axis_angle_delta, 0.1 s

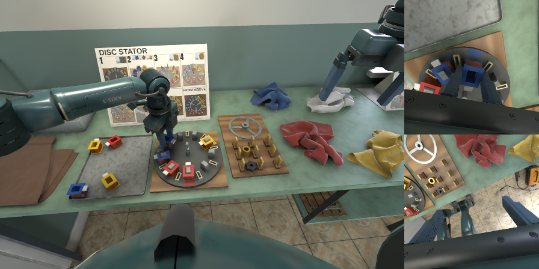R 390 -366 298, 0 0 -100, -25 -97 0, 110. L 522 69 71, 1 0 -100, 85 -52 1, 33. Base. Camera 109 -8 510, 69 -7 -72, -11 -99 0

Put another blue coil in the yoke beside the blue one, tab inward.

right position: 0.0 0.0 0.0
left position: 0.0 0.0 -1.3; rotation: -0.29 0.91 -0.29 0.1; gripper: 2.2
base: 0.0 0.0 0.0
